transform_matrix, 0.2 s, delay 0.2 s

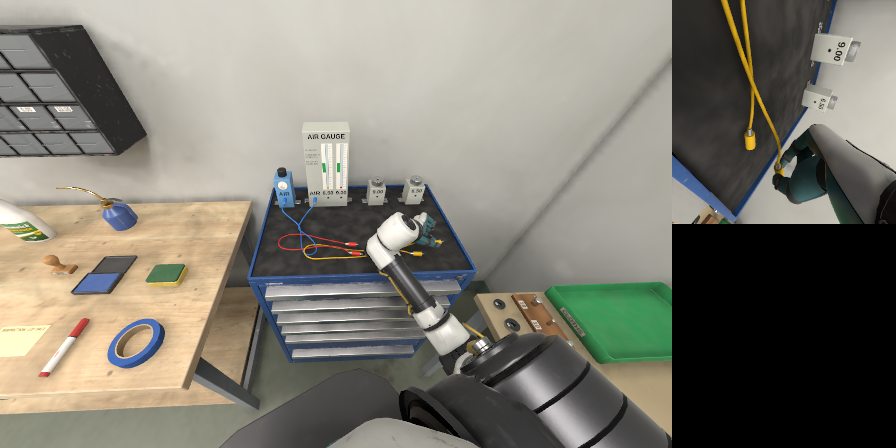R 341 -509 61, -44 -74 -52, 90 -39 -19, 2, tips 15 34 124, 16 58 125, 7 44 64, -10 43 57, -22 41 51. Base. Camera 66 -41 574, 65 -32 -70, -44 -90 0
matrix: 0.062 0.898 -0.436 0.341 0.551 -0.394 -0.735 -0.509 -0.832 -0.195 -0.519 0.061; gripper: 0.002; thumb: 0.015 0.034 0.124; index: 0.016 0.058 0.125; middle: 0.007 0.044 0.064; ring: -0.010 0.043 0.057; little: -0.022 0.041 0.051
base: 0.000 0.000 0.000

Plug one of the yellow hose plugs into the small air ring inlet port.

matrix: -0.383 0.850 -0.362 0.381 0.568 -0.093 -0.818 -0.585 -0.728 -0.519 -0.448 0.083; gripper: 0.000; thumb: 0.016 0.047 0.120; index: 0.018 0.045 0.121; middle: 0.007 0.045 0.063; ring: -0.010 0.043 0.056; little: -0.021 0.042 0.051
base: 0.000 0.000 -0.001
